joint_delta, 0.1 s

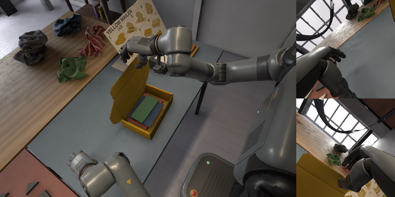R joints 43 13 -32 120 -3 -100 41, 579 -25 327, 39 2 -92, 92 7 39, 34, tips 17 22 123, 26 72 125, 6 72 124, -15 72 121. L joints 2 34 -1 121 23 -74 18, 556 340 113, 14 1 -99, -99 0 -14, 96, tips 17 17 120, 30 -110 121, 6 -111 123, -18 -111 119. Torso joints 662. Base. Camera 230 311 794, 37 -41 -83, -83 -55 -10

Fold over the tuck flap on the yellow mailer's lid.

R515502510447511544499501t500500500i500500500m500500500r500500500 L499500501502501499500500t500500500i500501500m500500500r500500500 B500500500
